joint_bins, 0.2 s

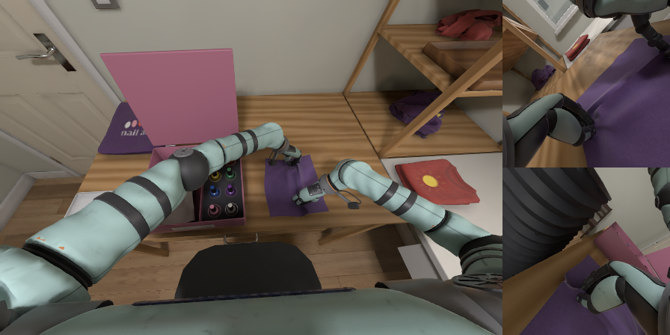R joints 15 57 -33 116 104 -75 -38, 318 -201 11, 0 3 -100, -7 100 3, 0, tips 14 36 102, 18 48 104, 3 49 103. L joints 75 -5 -74 35 111 -49 -34, 487 -188 11, 0 -3 -100, -7 100 -3, 0, tips 13 -37 102, 17 -48 104, 3 -50 104. Torso joints 258. Base. Head -3 52. Camera 122 -6 590, 52 -3 -85, -5 -100 0

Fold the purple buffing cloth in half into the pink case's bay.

128 128 128 128 128 128 128 0 128 130 127 128 127 127 128 127 128 128 128 128 128 128 128 128 0 128 127 127 128 129 127 129 130 128 128 128 128 128 128 128
